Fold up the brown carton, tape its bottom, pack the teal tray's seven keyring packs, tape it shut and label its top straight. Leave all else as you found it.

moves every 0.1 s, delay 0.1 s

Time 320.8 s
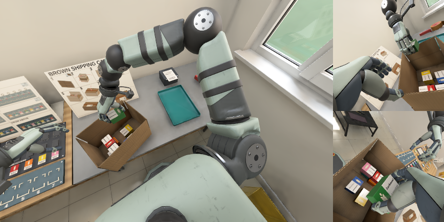C559 R446609308513599506427513433059t513503605i518575605m504575605r489574602e524533323 L409598280531591528483534408048t512491605i517431605m504431605r490429602e389569175 E468558

R495556495504492500500
R498558499505493500500
R500554501504495499500
R500548501503496499500
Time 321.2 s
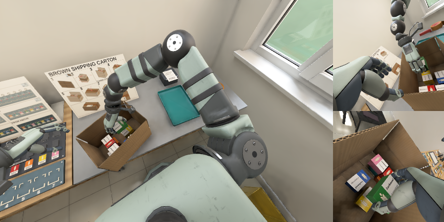C559 R443637307513598514436519425059t513503605i518575605m504575605r489574602e509547323 L409599280531591528483534408048t512491605i517431605m504431605r490429602e389569175 E468558

R500540500502497500500
R501531500e491524502
R502517499501500501500
R502505500t499514499
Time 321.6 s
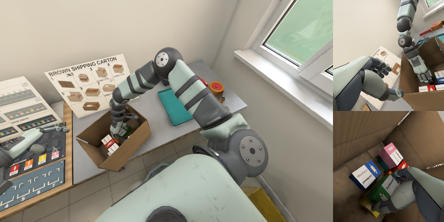C559 R443651307513598516439521424059t513503605i518575605m504575605r489574602e505554323 L409598280531591528483534408048t512491605i517431605m504431605r490429602e389569175 E468558

hold
hold
hold
hold
R502499500
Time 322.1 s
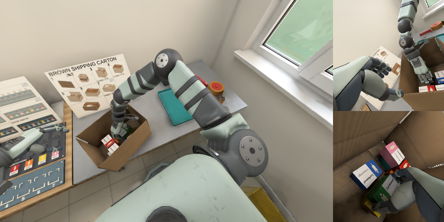C559 R443651307513598516438521424059t513503604i518575605m504575605r489574602e505556323 L409598280531591528483534408048t512491605i517431605m504431605r490429602e389569175 E468558

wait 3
Rt500507500i500496500m500497500r500498500
Rt501500500i500500501m500499500r500499500
Rt500499500i500501500m500501500r500501500
Ri500501500
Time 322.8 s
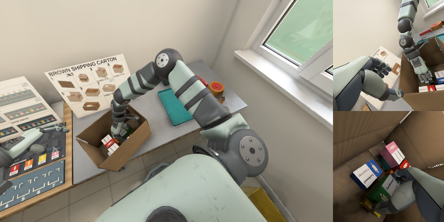C559 R443651307513598516438521424061t513502604i518576606m504575605r489575602e505555324 L409598280531591528483534408048t512491605i517431605m504431605r490429602e389569175 E468558

Rt499500500m500502500r500502500
Rt500499500i500501500r500502500
Rt500495500i500505500m500505500r500506500
Rt500494500i500506500m500506500r500507500
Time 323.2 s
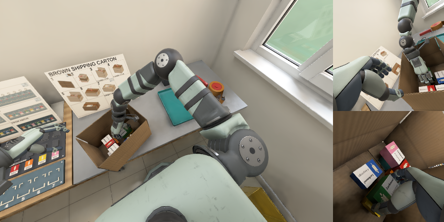C559 R443651307513598516438521424064t513501604i518577606m504577605r489577602e505555324 L409598280531591528483534408048t512491605i517431605m504431605r490429602e389569175 E468558

Ri500505500
Rm500502500r501502500
Rt500500501
Ri500499500
R502486500499501500500
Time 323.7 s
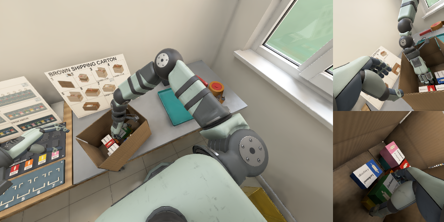C559 R443651307513598516438521424075t513495604i518583606m503583605r490583602e505555324 L409598280531591528483534408048t512491605i517431605m504431605r490429602e389569175 E468558

R502463500499502500500t500501500
R503446499498503501500
R504442498497504501500
R503443499496505501500
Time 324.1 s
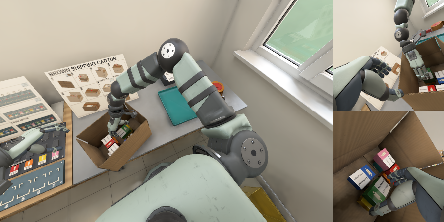C559 R443634307512598513435518426073t513496605i518582606m503583605r490583602e512543323 L409598280531591528483534408048t512491605i517431605m504431605r490429602e389569175 E468558

R502446501495506501500e519480499
R500449505495506501500e516485499
R497452509496505501500e511486496
R492459517497504501500
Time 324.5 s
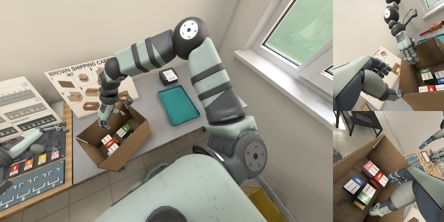C559 R443614307512599507430513430074t513496605i518582606m503583605r490583602e519536323 L409598280531591528483534408048t512491605i517431605m504431605r490429602e388569175 E468558

R485470527
R486482526
R493492514500500500500
hold
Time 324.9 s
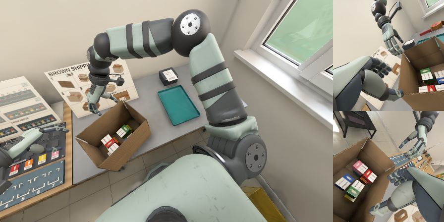C559 R438600317511599503427511432074t513496605i518582606m503583605r490583602e517533320 L409598280531591528483534408048t512491605i517431605m504431605r490429602e388569175 E468558

hold
hold
hold
hold
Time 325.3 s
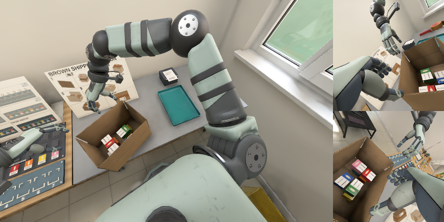C559 R437599318511599503427510432074t513496605i518582606m503583605r490583602e516533319 L409598280531591528483534408048t512491605i517431605m504431605r490429602e388569175 E468558

R501501499
hold
hold
hold
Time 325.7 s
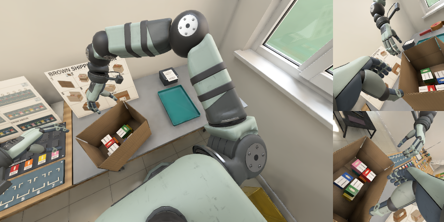C559 R437600318511599503427511432074t513496605i518582606m503583605r490583602e516533319 L409598280531591528483534408048t512491605i517431605m504431605r490429602e389569175 E468558

B500500504
B499500517
B498501534
B497501549
B496502559
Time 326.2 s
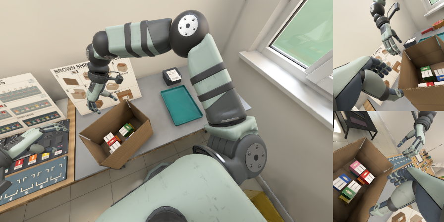C559 R437600317511599503427510432074t513496605i518582606m503583605r490583602e516533319 L409598279531591528483534407048t512491605i517431605m504431605r490429602e388569174 E468558

B496502563
B496501561
B497501553
B498501540
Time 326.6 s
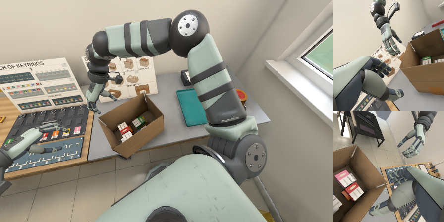C559 R438600318511599504427511432074t513496605i518582606m503583605r490583602e517533320 L409598280531591528483535408048t512491605i517431605m504431605r490429602e389569175 E468558

B498501523
hold
hold
hold
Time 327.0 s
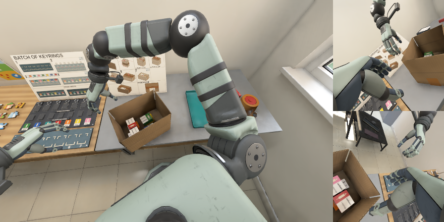C559 R438600318511599503427511432074t513496605i518582606m503583605r490583602e516533320 L409598280531591528483534408048t512491605i517431605m504431605r490429602e389569175 E468558

hold
hold
hold
hold
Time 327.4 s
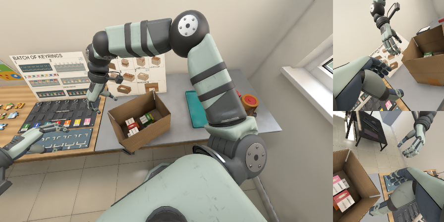C559 R437600318511599503427510432074t513496605i518582606m503583605r490583602e516533319 L409598280531591528483534408048t512491605i517431605m504431605r490429602e388569175 E468558

hold
R511503506500499501500t500498500i500502500m500502500r500502500 L528503510498508505500t500501500i500498500m500498500r500499500
R520506511499499503500t500497500i500503500m500503500r500503500 L555506521496516509500t500504500i500495500m500495500r500496500
R525507515498499504500m500502500 L567507526496518511500
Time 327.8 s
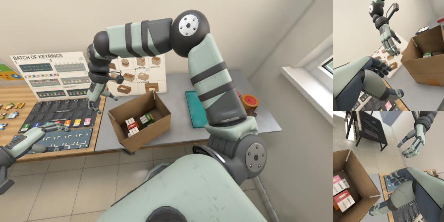C559 R439600319511599504428510432075t513496605i518583606m503583605r490583602e518533321 L413599282530592526478533408049t512491605i517430605m504430605r490429602e388566178 E468558

R525507515499499503500 L567507525496518511500
R524507513499499503500 L565508523496519511500
R522506512499498503500 L563508522496519511500e513464577
R522506512499498503500 L564507523496518511500e524470580
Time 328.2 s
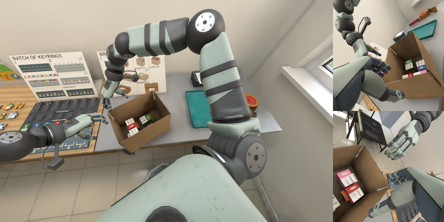C559 R448604324506600502428505430079t512493604i518585606m503585605r490586602e528534324 L441603291519597512448520417057t512495605i518426605m504426605r490426602e386546205 E468558

R523507513499499503500 L565507524496518510500
R524507513499499503500 L566508524497519510500
R522506512499498502500 L562508521497518510500
R514503507 L539504512498511506500
